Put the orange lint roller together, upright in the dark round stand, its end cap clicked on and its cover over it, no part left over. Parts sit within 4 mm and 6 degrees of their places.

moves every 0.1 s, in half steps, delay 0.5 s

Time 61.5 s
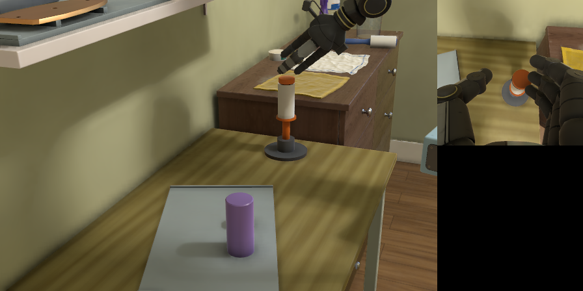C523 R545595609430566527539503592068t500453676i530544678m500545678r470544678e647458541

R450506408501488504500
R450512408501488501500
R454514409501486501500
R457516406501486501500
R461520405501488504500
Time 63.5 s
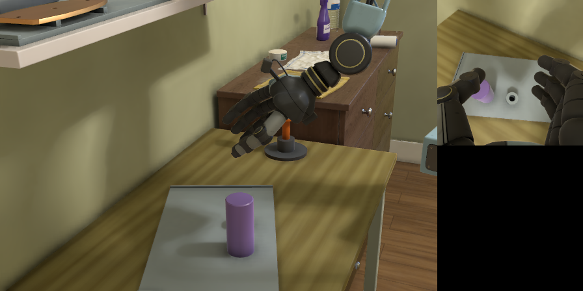C523 R508611506420561502500497600086t500444676i530554678m500554678r470554678e607468532

R503512500
R501504501
hold
hold
R500516500t500501500i500498500m500498500r500498500
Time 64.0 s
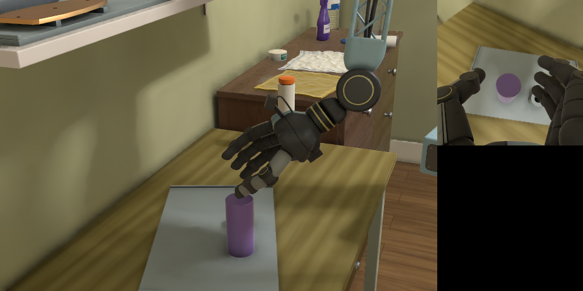C523 R508623491420560499496497600086t500444676i530554678m500554678r470554678e592476529

R500536500t500505500i500495500m500495500r500494500
R499550501t500508500i500492500m500491500r500491500
R500552500t500511500i500490500m500489500r500489500
R503550500t500511500i500489500m500489500r500489500e448540494
R501548501t500512500i500488500m500489500r500489500
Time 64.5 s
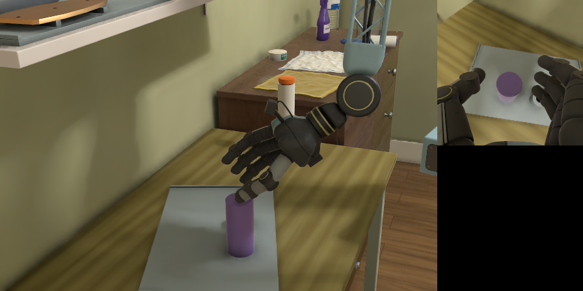C523 R509625491420560498496497600086t500444676i530554678m500553678r470554678e590477529

R501536499t500501500i500499500m500499500r500499500
R500524500t500505499i500498500m500497500r500498500
R501510501t500507498i500496499m500496499r500496499
R501504501t500509498i500494499m500494499r500494499
Rm500494499
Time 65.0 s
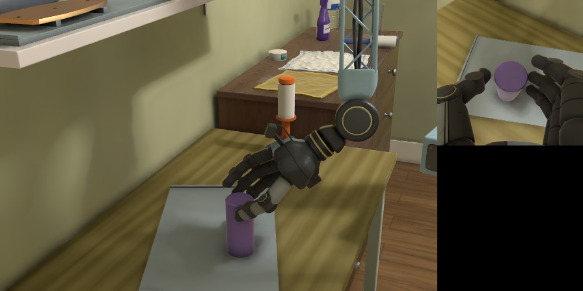C523 R509638491420560498496497600059t500457676i530540678m500539678r470539678e576488529

Rt500507499i500497500m500493499r500497500
R500498500
R500490500m500492499
R499476501
R498454507
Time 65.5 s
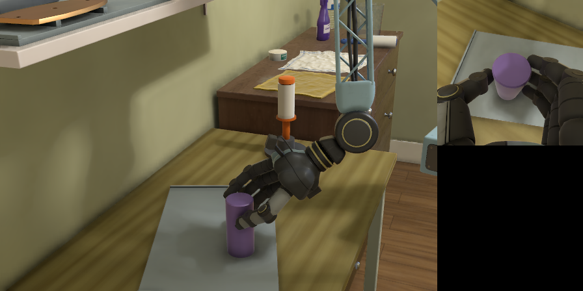C523 R509642491420560498496497600053t500462675i530535678m500538678r470534677e572491529

R498434515500502500500
R499418528501504499500
R499408540500504500500
R501406551500504500500
R501410559500506500500
R503416565500506500500
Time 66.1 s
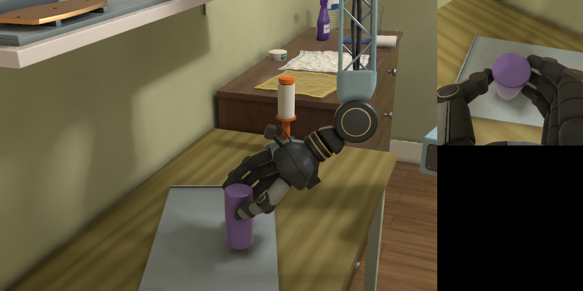C523 R508633493420560499496497600053t500462675i530535678m500538678r470533677e582483530

R507422570500506500500
R511426574500506500500
R514432577500508500500
R517438583500508500500
R521444587500508500500
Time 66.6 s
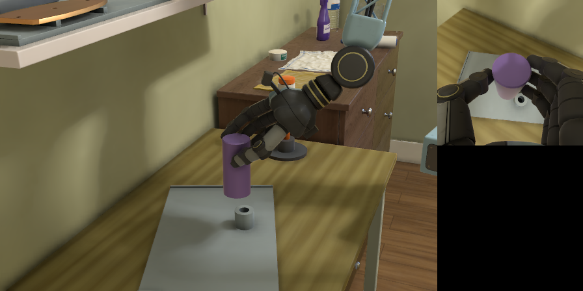C523 R508609507420560503501497600053t500462675i530535678m500538678r470533677e612466532

R525450591500508500500
R526458593500508500500
R530464595501508501500
R532468596503510500500
R535474593501510499500
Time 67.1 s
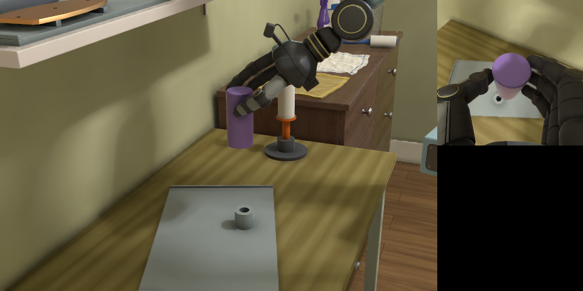C523 R512591529420560507507497600053t500462675i530535678m500538678r470533677e638458530

R535480593500508500500
R536482595500508500500
R537484596500510500500
R540486596500510500500
R540490596501508499500
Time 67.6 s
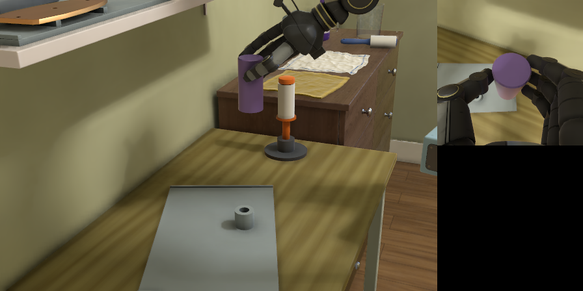C523 R520582554421560514515497599053t500462675i530535678m500538678r470533677e652456526

R542492598503508500500
R542496598501508501500
R542498598500508500500
R542502598501508499500
R543506594501508499500
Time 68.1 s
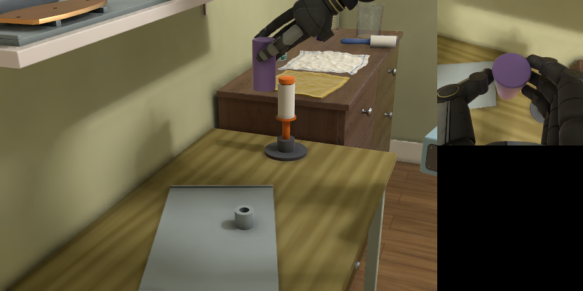C523 R530578580423560519522497597053t500462675i530535678m500538678r470533677e657456527

R541508588500506500500
R534510575500504500500
R526516558500504500500
R514516533
R507514513
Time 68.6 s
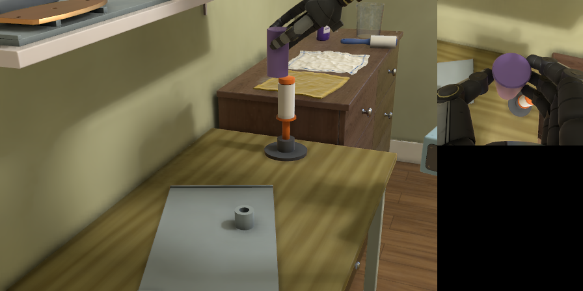C523 R541579607424560525528497596053t500462675i530535678m500538678r470533677e654456532

R503508503
R500504500501502499500
hold
hold
R501506499
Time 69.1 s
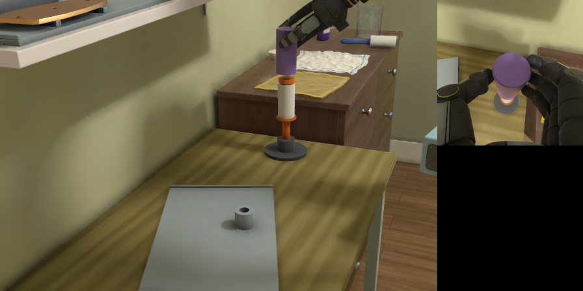C523 R547582620424560526531497595053t500462675i530535678m500538678r470533677e648457539

R500514500
R500520500
R500524500
R501524501
R500526500
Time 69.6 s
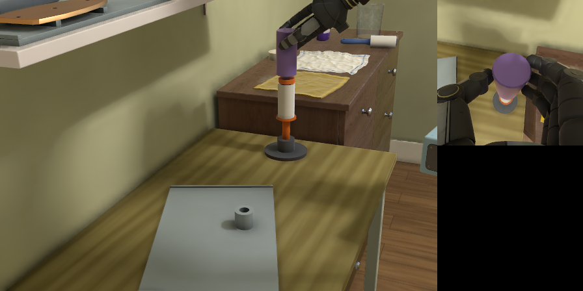C523 R547583620425560527531497595053t500462675i530535678m500538678r470533677e648457539

R500534500
R501542499
R501554499
R500562500
R500564500
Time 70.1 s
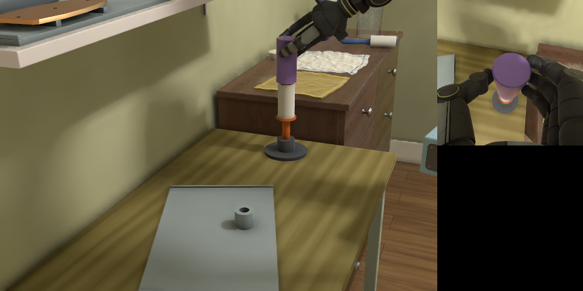C523 R547589620425560527531497595053t500462675i530535678m500538678r470533677e644458542

R500562500
R501552499
R500540500
R500524500
R500514500
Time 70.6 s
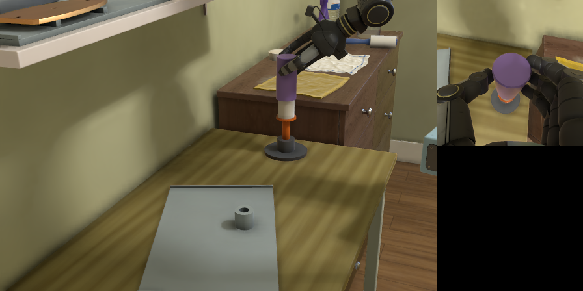C523 R547605620425560527531497595053t500462675i530535678m500538678r470533677e631462554

R500506500
hold
hold
hold
hold
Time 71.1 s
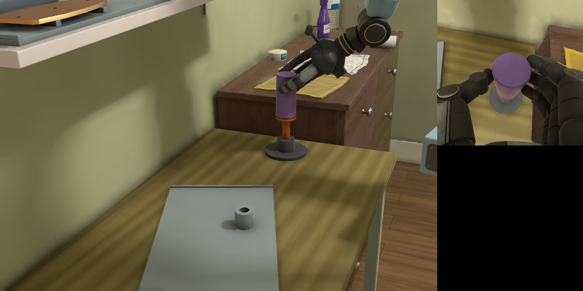C523 R547614620425560527531497595053t500462675i530535678m500538678r470533677e622467561

Re508500503
Re515498510
Re518498513
Re518498513
Re517500512
Re517500512
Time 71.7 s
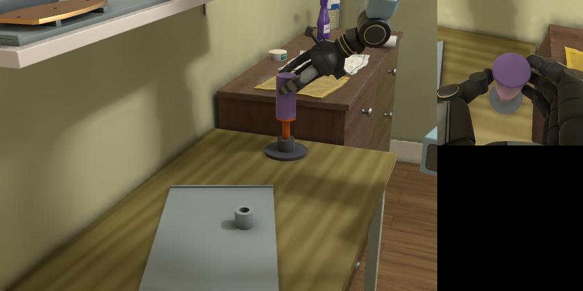C523 R547615620425560527531497595053t500462675i530535678m500538678r470533677e622467561

Re518500513
Re518500513
R501500499e518500513
Re518500513
hold
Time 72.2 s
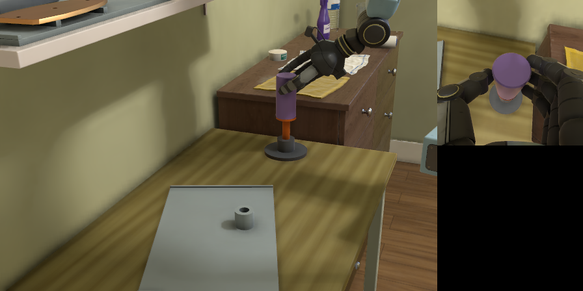C523 R547615620425560527532497595053t500462675i530535678m500538678r470533677e627467565

Re515500513
Re521502516
Re521502516
Re518502513
Re518502513
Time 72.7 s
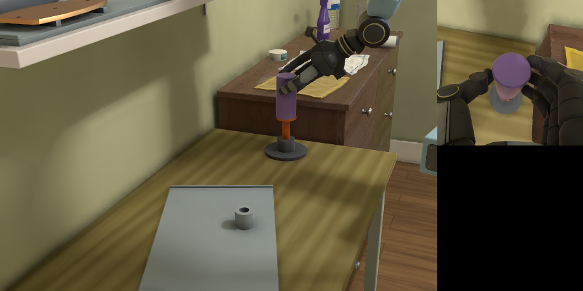C523 R547615620425560527532497595053t500462675i530535678m500538678r470533677e631467568

Re518502513
Ri500497499r500498499e516502515
R500500500e518502516
Re519504515
Re519504515
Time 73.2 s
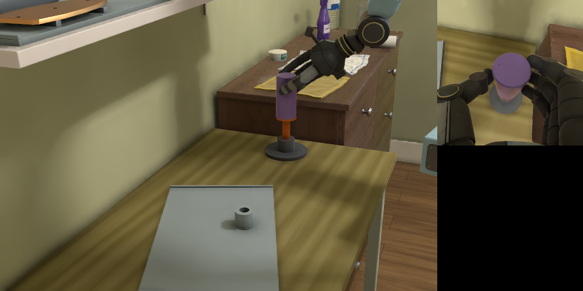C523 R547615620425560527532496595053t500462675i530535678m500538678r470533677e636467572

Re519504515
Re518504516
Re518504516
Re521504516
Re521506516
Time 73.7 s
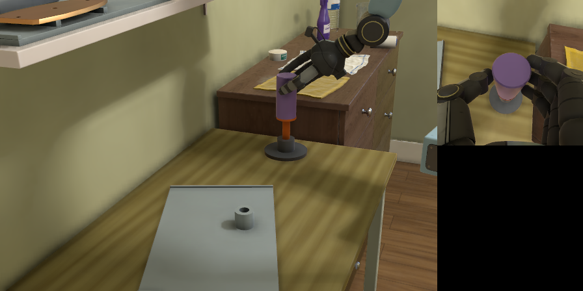C523 R547615620425560527532496595053t500461675i530534678m500537678r470533677e641468576

Re521506516
Re521506516
Re521506516
Rt500506499m500493499e519506518
R500502500t500503500i500499500m500497500r500499500
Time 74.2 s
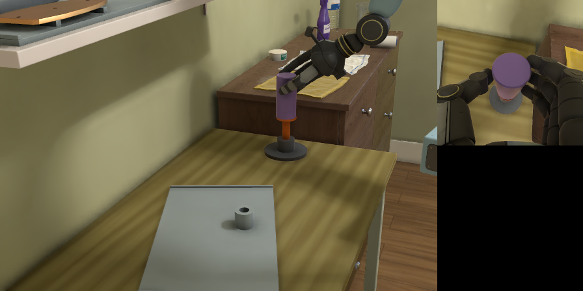C523 R547615620425560527532496595053t500461675i530534678m500537678r470533677e646469580

Rt500499500i500501500m500501500r500501500
R500504500
Rt500499500i500501500m500501500r500501500
Rt500499500i500501500m500501500r500501500
Rt500498500i500502500m500502500r500503500
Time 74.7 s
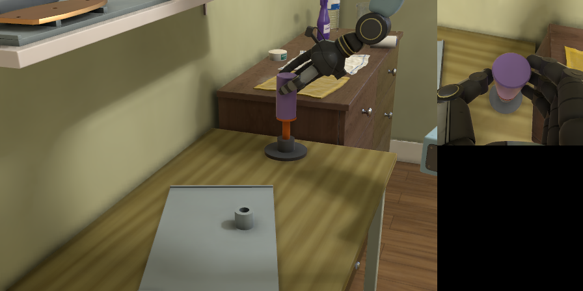C523 R547615620425560527531496595053t500461676i530534678m500538678r470533677e650471584

R501492499499500499500t500494500i500507500m500505500r500507500
R501482499t500491500i500510500m500508500r500511501
R507464496497504494500t500489500i500512500m500510500r500513501
R512446495496508490500t500488500i500512500m500511500r500513501
R516446491495510488500t500488500i500512500m500511500r500513500
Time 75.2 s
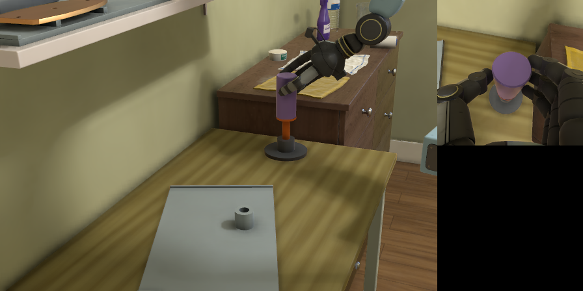C523 R547615620425560527531497595057t500459676i530536678m500540678r470535677e650471585

R519458491495510488500t500488500i500512500m500512500r500512500
R519470494496510490500t500488500i500512500m500511500r500512500
R517470492496508490500t500492500i500508500r500508500
R517472492496508490500e508484438
R516480496497506491500e503490451
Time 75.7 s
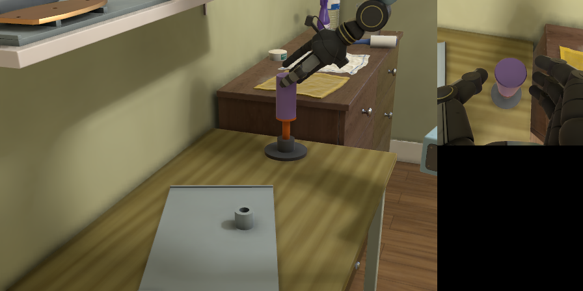C523 R549606619429565529535497594081t500447676i530551678m500552678r470551678e653465573

R512488495497504494500e505494470
R511492498e506496480
R513492496497502497500e506496483
R510494493497502497500e509498483
R510492496499502496500
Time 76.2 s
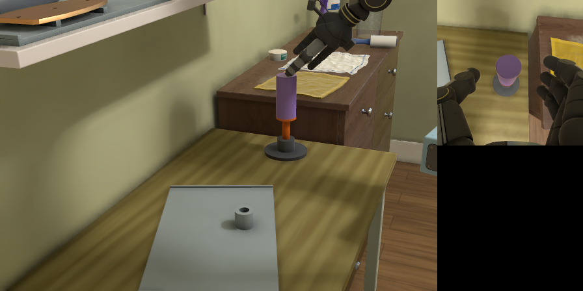C523 R555598617439573532543497590106t500435676i530564678m500564679r470564678e656459551

R511494498499504496500
R511496498
R510496493497502497500
R509492495497502497500
R513490499500504497500
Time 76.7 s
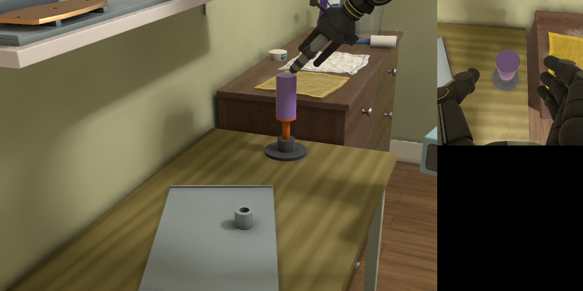C523 R558596616442575532545497589106t500434676i530564678m500564679r470564678e659458546

R510492496499502496500
R507492493499502496500e554510535
R520490498497504497500e560512532
R533488488497504494500
R542484480497504494500
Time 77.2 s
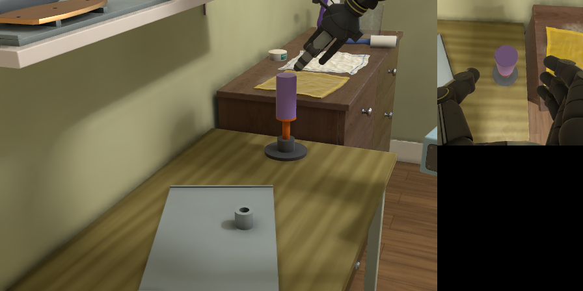C523 R561594615445577533548496588107t500434676i530564678m500564679r470564678e666458547

R542486486497504497500e587528526
R526492490497502497500e563524524
R510498493e532514517
Re511506509
hold
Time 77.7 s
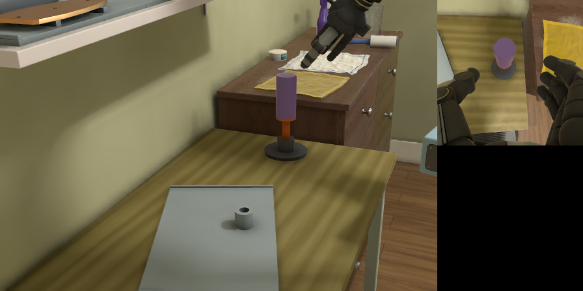C523 R566592613450580533550496586107t500434676i530564678m500564679r470564678e680461555

hold
hold
hold
hold
hold
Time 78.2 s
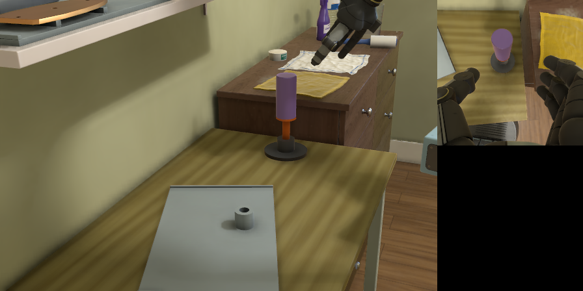C523 R572590611451581533551496586107t500434676i530564678m500564679r470564678e694466559

hold
hold
hold
hold
hold
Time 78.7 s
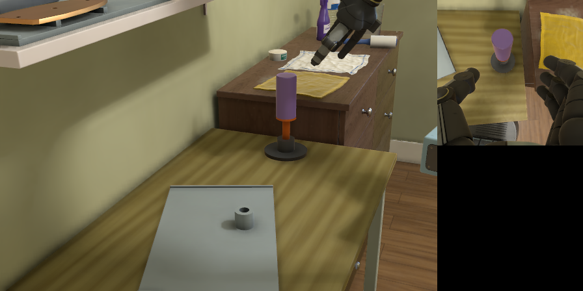C523 R572590611451581533551496586107t500434676i530564678m500564679r470564678e694466559

hold
hold
hold
hold
hold
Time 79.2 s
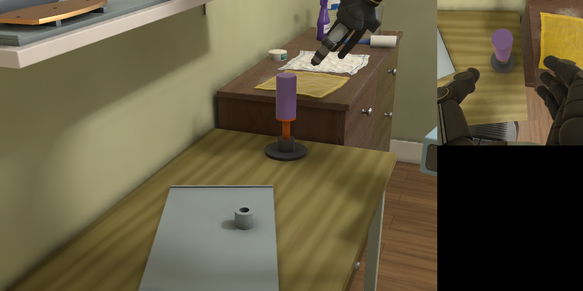C523 R572590611451581533551496586107t500434676i530564678m500564679r470564678e694466559

done
